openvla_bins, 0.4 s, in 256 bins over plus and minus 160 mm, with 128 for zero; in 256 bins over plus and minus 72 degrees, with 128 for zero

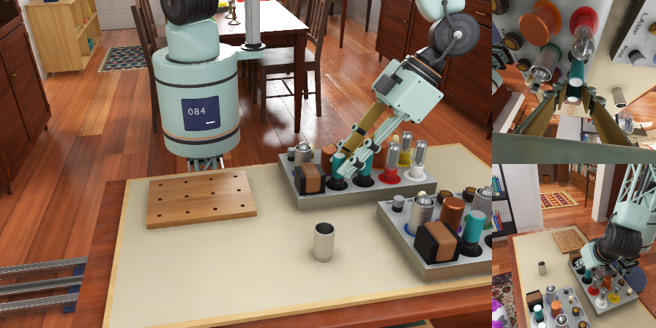R 229 -5 969, -56 75 36, 15 51 -85, 38. Base. Camera 617, -3 -86 -52

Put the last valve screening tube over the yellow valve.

128 124 125 128 128 128 59 128 128 128
